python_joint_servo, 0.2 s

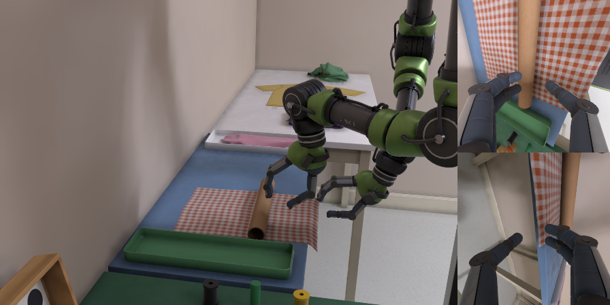R joints -82 -34 97 -23 -61 92, 255 -113 777, 87 2 -50, 50 1 87, 36, tips 0 -27 145, 12 26 147, -12 26 147. L joints -40 -11 105 8 -103 43, 361 25 851, 46 2 -89, -89 -3 -46, 38, tips 0 28 145, 12 -27 147, -12 -27 146. Torso joints 729. Base. Camera 260 1140 1365, 19 -92 -34, -98 -20 1
right.servo_j([-1.428, -0.601, 1.693, -0.401, -1.063, 1.599])
right.gripper.move(0.036)
right.move_thumb(0.000, -0.027, 0.145)
right.move_index(0.012, 0.026, 0.147)
right.move_middle(-0.012, 0.026, 0.147)
left.servo_j([-0.690, -0.191, 1.831, 0.144, -1.801, 0.744])
left.gripper.move(0.038)
left.move_thumb(0.000, 0.028, 0.145)
left.move_index(0.012, -0.027, 0.147)
left.move_middle(-0.012, -0.027, 0.146)
torso.move(0.729)
base.move(0.000, 0.000, 0.000)

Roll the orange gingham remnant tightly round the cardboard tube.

right.servo_j([-1.426, -0.601, 1.693, -0.401, -1.063, 1.598])
right.move_thumb(0.000, -0.027, 0.146)
left.servo_j([-0.880, -0.401, 1.951, 0.010, -1.561, 0.904])
left.gripper.move(0.030)
left.move_thumb(0.000, 0.022, 0.144)
left.move_index(0.012, -0.022, 0.146)
left.move_middle(-0.012, -0.022, 0.145)
